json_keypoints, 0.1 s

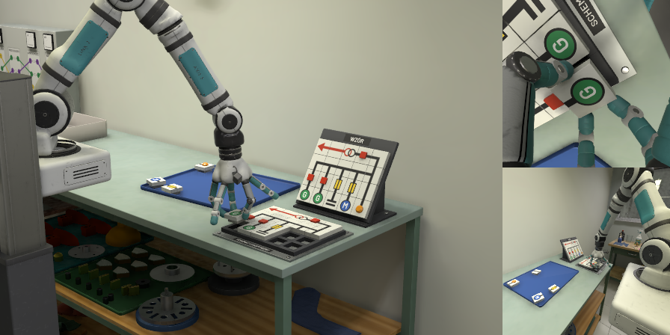R 422 -289 920, 4 -6 -100, -1 100 -6, 49, tips 0 -34 147, 111 -37 129, 18 26 146, -19 26 146, -117 -38 125. Base. Camera -882 -1652 1574, 68 68 -27, 70 -71 -1
{"arm": {"points": [418.1, -281.5, 1039.6, 422.8, -323.6, 922.1, 422.1, -254.6, 917.7], "thumb": [0.0, -33.6, 146.8], "index": [111.4, -36.6, 129.3], "middle": [18.2, 26.2, 146.1], "ring": [-19.0, 26.1, 146.0], "little": [-117.1, -37.7, 124.8]}, "base": [0.0, 0.0, 0.000]}

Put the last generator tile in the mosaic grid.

{"arm": {"points": [419.0, -280.7, 1028.5, 423.3, -316.0, 910.8, 422.6, -261.8, 907.0], "thumb": [0.0, -26.4, 144.7], "index": [111.9, -36.4, 129.7], "middle": [16.1, 21.0, 144.2], "ring": [-16.0, 20.0, 144.7], "little": [-117.3, -37.7, 124.8]}, "base": [-0.1, 0.0, 0.000]}
